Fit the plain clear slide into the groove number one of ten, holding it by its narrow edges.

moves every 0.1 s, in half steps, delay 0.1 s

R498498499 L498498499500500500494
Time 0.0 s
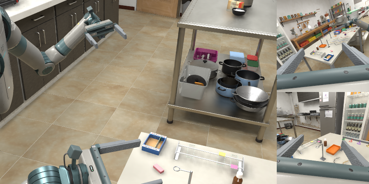C530 R514639402591507540539517409128e386688373 L476617566544507410412521458128e385665604

L509498487501498502500
L524498466504494507493
L545500439508490512500
L562504416511486518494
L574508400512482520500
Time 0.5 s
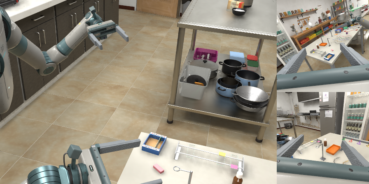C530 R514639402591507540539517409128e386688373 L481617560547512412412517455109e387665604

L578512395512480521493e564492484
L578514393512478521500
L578518395510478520494
L577522395510478520500
L577526395510478520500e588496452
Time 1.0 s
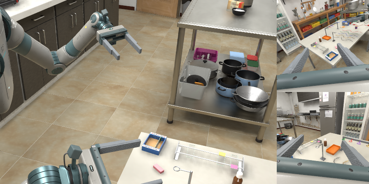C530 R514639402591507540539517409128e386688373 L499621537556527422418508444096e401662601

L577530395511478518500e593498441
L575534396511478518500e592500428
L573538398511476518500
L574542400509476518500
L572548403509474518500
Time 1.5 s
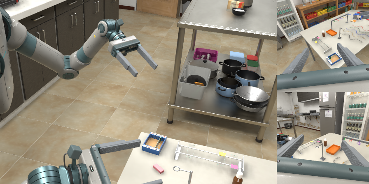C530 R514639401591507540539517409128e386688373 L516628514563542434427501431096e420662588

L572554403509474518500
L569558406511474518500
L568564408511474518500
R498498501 L567570413511472518500
L566576417511470518500e543504386
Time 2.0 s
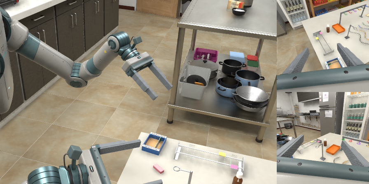C530 R514639401591507540539517409128e386688373 L532641493567555450441498419096e436661568

L563584422511470516500
L559590427511470516500
L554600435511468516500e534484428
L551606444511466516500e542464457
L544606458510472512500e541456484
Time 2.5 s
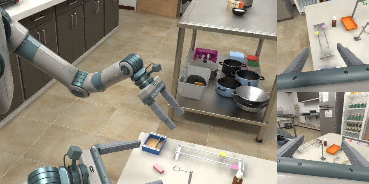C530 R514639401591507540539517409128e386687373 L546661477568567470461498408096e444661545

L536598471506482507500e531462498
L525582485503490503500e522470511
L515566494e515476517
L508542498e511482516
L502522499
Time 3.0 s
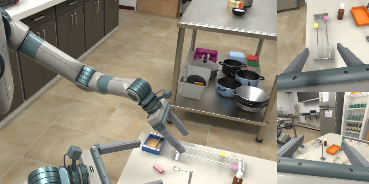C530 R514639401591507540539517409128e386688373 L553680471568571481473500404096e451653544

hold
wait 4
L497496503
hold
L497494503
hold
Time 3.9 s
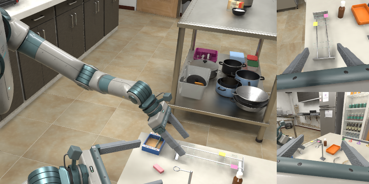C530 R514639401591507540539517409128e386688373 L553681471568571481472500404096e452652546

hold
hold
L504516499500500500497
L508532498
L510540497500502500497
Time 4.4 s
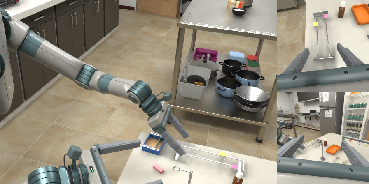C530 R514639401591507540539517409128e386688373 L553682471568571481472500404093e452652546

L508530498
L504518499499500498497
L502508499
L500502500499500498497
hold
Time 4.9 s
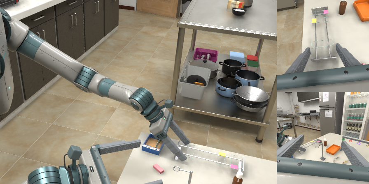C530 R514639401591507540539517409128e386688373 L555688471568571480472500404087e451654544

L496498501500500500500
L496498501500500500497
hold
L498498501500500500497
hold
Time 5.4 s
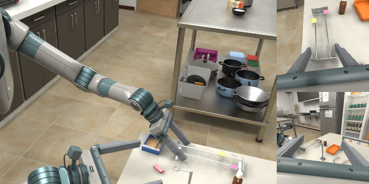C530 R514639401591507540539517409128e386688373 L555688470568571480472500404081e450654544

L499498502500500500497
hold
L499496502500500500497
L498496501
hold
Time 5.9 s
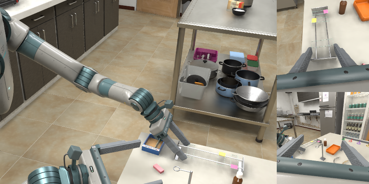C530 R514639401591507540539517409128e386688373 L555689471568571480472500404074e451654544

hold
hold
L495476504502504499500
L491456507508510498500
L489440511526528490500
L484442517544548486500
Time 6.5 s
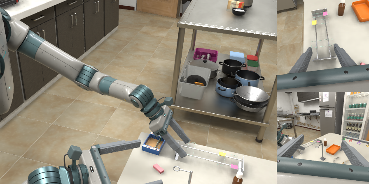C530 R514639401591507540539517409128e386688373 L555684471568571480468503405074e451652545

L479448522557564482500
L474454526562570483500
L468458528564570482500
L466462528563570480500
L462466527563570480500
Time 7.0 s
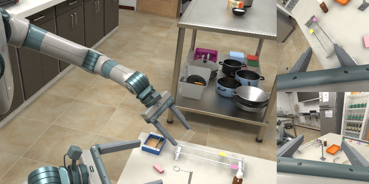C530 R514639401591507540539517409128e386688373 L550674476568571479434546441074e457638559

L460470526561570481500
L457474525561570481500
L455480525561570481500
L455486523563570480500
L454490521563568480500
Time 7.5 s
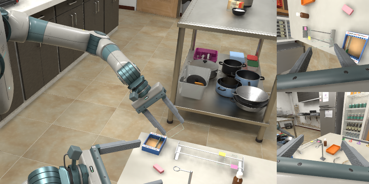C530 R514639401591507540539517409128e386688373 L541668481567570476429570508074e459622573

L453494517562568478500
L453498517561568479500
L454502513561570479500e504420522
L455506511561570479500
L457512508562570478500
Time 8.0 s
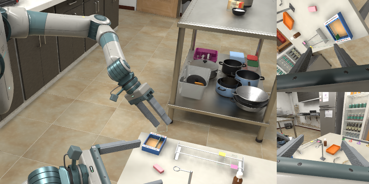C530 R514639401591507540539517409128e386688373 L532668485566571475463560571074e459606580

L458518508562568476500
L462522505562568476500
L465526501558568477500
L473526499555562480500
L479526498547552483500
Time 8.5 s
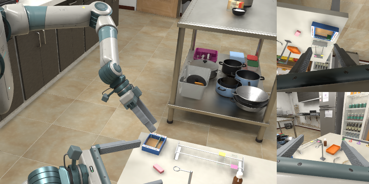C530 R514639401591507540539517409128e387688373 L524673486566571473517521596074e461592580

L485528498532536487500e512474476
L490528501519522493500e508494483
L494520502
hold
hold
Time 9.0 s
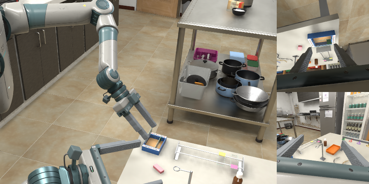C530 R514639401591507540539517409128e386687374 L521679485565571473539500592074e463587576

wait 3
L498502501
L498506501501500498500
L498508501
L496510501
L496510501
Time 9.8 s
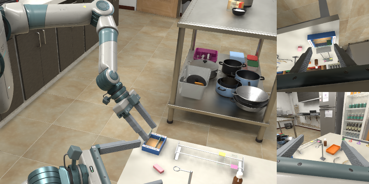C530 R514639401591507540539517409128e386687374 L521680485565571473538499592074e463589575

L496512501
L498514501
L498516501
L498514501
L499510502
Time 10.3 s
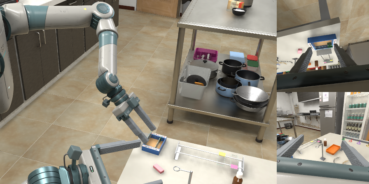C530 R514639401591507540539517409128e386687374 L521683485565571473538499592074e463592575

L499508502
hold
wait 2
L498500501
hold
hold
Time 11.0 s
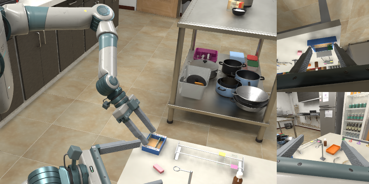C530 R514639401591507540539517409128e386687374 L521685485566571473538499592074e463594575

L498500501500500500514
hold
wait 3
L498500501
L496496501500500500504
L494486502
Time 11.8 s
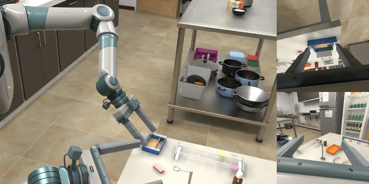C530 R514639401591507540539517409128e386687374 L521685485565571473538499592088e463594575

L491472505500500500504
L487446506
L482424509
L477406508e490418515
L476406509e487416514
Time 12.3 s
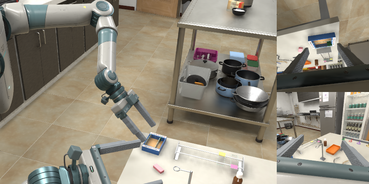C530 R514639401591507540539517409128e386687374 L520678486565571473538499592096e462588577

L479420508e487428512
L485440506e488448510
L491466505e493470504
hold
hold
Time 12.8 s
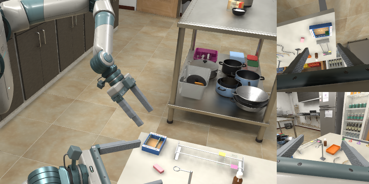C530 R514639401591507540539517409128e386688373 L516662487565571473538499592096e460574579

L498498501
hold
hold
hold
hold
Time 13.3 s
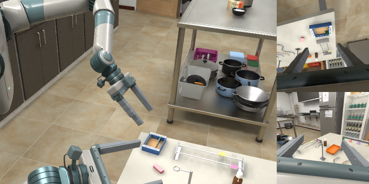C530 R514639401591507540539517409128e386688373 L516662487565571473538499592096e460573579

hold
hold
hold
hold
hold
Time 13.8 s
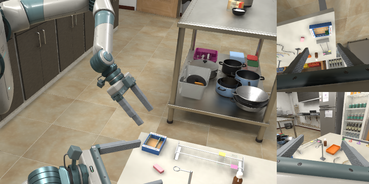C530 R514639401591507540539517409128e386688373 L516662487565571473538499592096e460573579

done
